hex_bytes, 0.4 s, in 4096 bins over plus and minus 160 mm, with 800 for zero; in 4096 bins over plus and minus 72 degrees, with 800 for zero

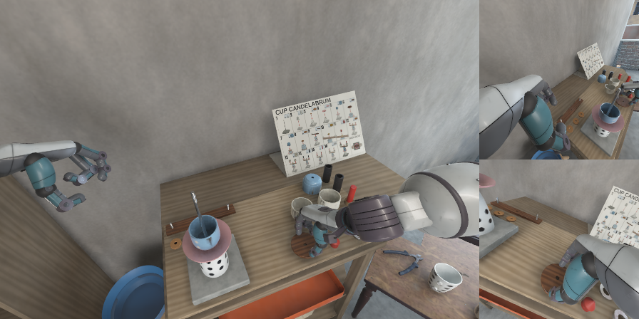R 143 603 379, -20 98 -6, -31 0 95, 35, tips 21 21 153, 21 98 155, 9 54 86. L -351 305 341, 41 91 -8, -20 1 -98, 29, tips 24 -24 133, 24 -92 135, 9 -54 93. Camera 652, -6 59 80, 100 10 0

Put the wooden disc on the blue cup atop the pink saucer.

81780078A800800800D618008008008008008008008017C2800801800800800800C16800800800800800800800800800
